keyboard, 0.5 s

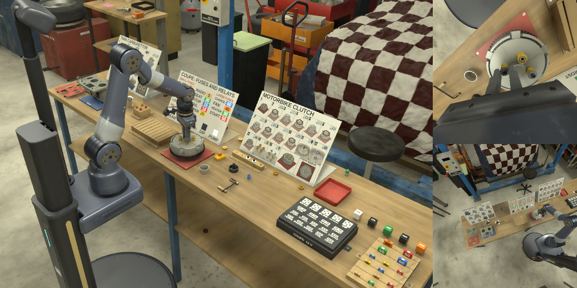R -135 983 1565, 0 100 0, -44 0 90, 19. Base. Camera 1099, 0 55 84, 100 0 0

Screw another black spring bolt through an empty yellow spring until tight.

> w1 e17 x19
